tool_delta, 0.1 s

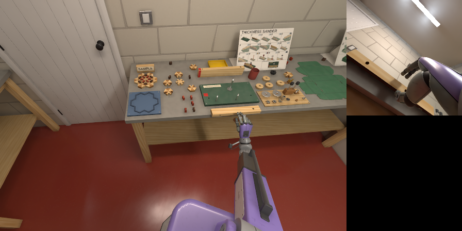R 411 815 606, -9 3 100, 0 -100 3, 43, tips 15 18 122, 23 77 123, 6 77 123, -9 31 78, -18 32 70. Base. Camera 829, 0 80 60, 100 0 0

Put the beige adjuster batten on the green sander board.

R500498503497500500501t500500500m500500500r500500499l500500500
